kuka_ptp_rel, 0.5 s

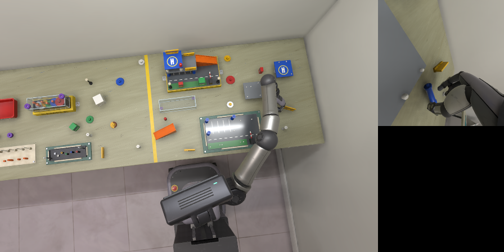R joints 126 35 12 55 -65 -105 89, 443 -454 29, -47 18 -86, -36 -93 0, 20, tips 12 17 105, 13 62 106, 5 36 62, -8 34 56. Torso joints 549. Base. Camera 202 20 1319, 16 -2 -99, -12 -99 0

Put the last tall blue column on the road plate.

PTP_REL {A1 -0.62, A2 0.17, A3 -0.19, A4 0.83, A5 0.31, A6 1.11, A7 0.94}
GRIP(19.7)
